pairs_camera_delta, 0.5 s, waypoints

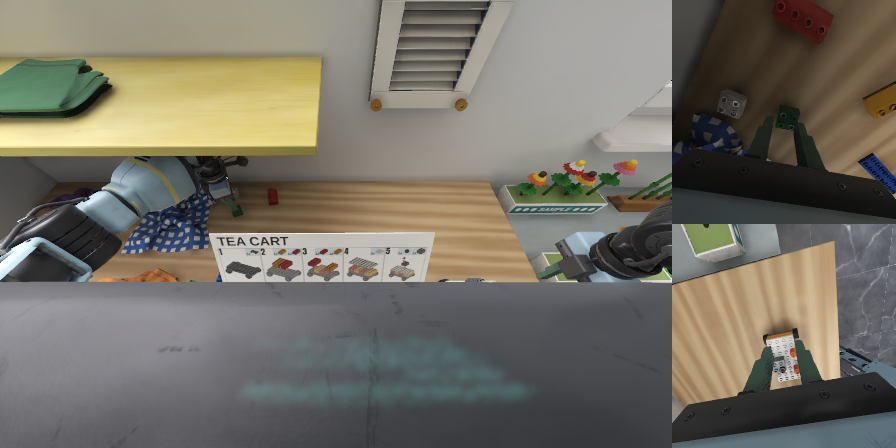R 438 124 457, -1 55 84, 1 84 -55, 30. L -338 -68 731, -1 54 84, 41 77 -49, 30. Base. Head 0 57. Camera 623, 0 -55 -84

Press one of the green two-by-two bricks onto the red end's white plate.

R: position x=+0 y=+0 z=+0 | L: position x=+2 y=+8 z=+5 rotation rx=+0.0 ry=+0.4 rz=-0.3 | base forward=+0 left=+0 turn_left=+0.0 | head pan=+0.1 tilt=-0.1
